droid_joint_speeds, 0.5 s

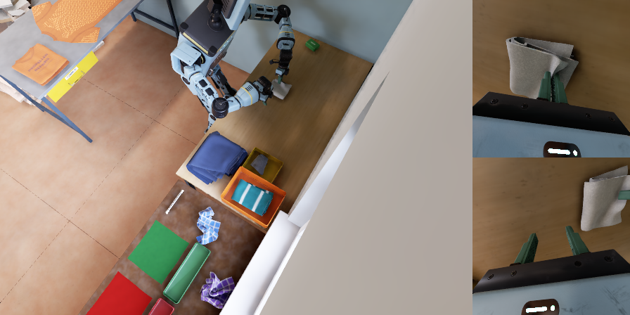R joints 103 28 -88 99 80 -77 69, 499 -56 107, 8 20 -98, -6 98 20, 56. L joints 93 46 -87 106 78 -66 58, 477 162 41, 7 -29 -96, 3 96 -28, 4. Torso joints 439. Base. Camera 958 -1069 1725, -23 31 -92, 84 54 -3

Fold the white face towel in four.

[0.00, 0.00, 0.00, 0.00, 0.00, 0.00, 0.00, 0.49, -0.06, 0.09, 0.03, -0.01, 0.13, 0.16, -0.17, 1.00, 0.000, 0.000, 0.000, 0.000]
